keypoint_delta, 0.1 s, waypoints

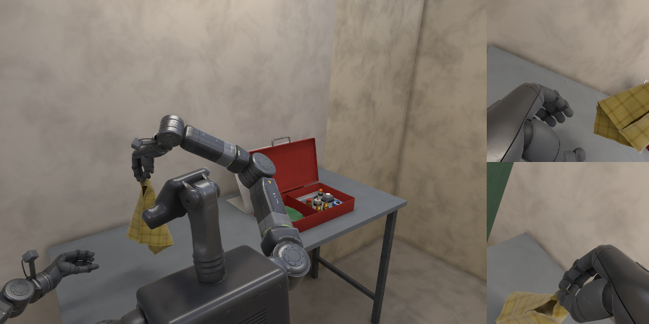R -329 406 979, -16 98 7, -77 -17 61, 0, tips 17 44 122, 21 58 125, 4 57 125, -13 52 122, -27 54 109. L -471 622 845, 80 27 54, 57 0 -82, 45, tips 15 -17 124, 21 -77 125, 4 -77 125, -12 -78 122, -27 -79 109. Base. Camera 782, 0 34 94, 100 1 0

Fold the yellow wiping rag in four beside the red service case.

R500500500501500500501500501t500512495i500490496m500496498r500500500l500500500 L500500500498500504503500497t500499500i500500500m500501500r500500500l500500500 B494477499
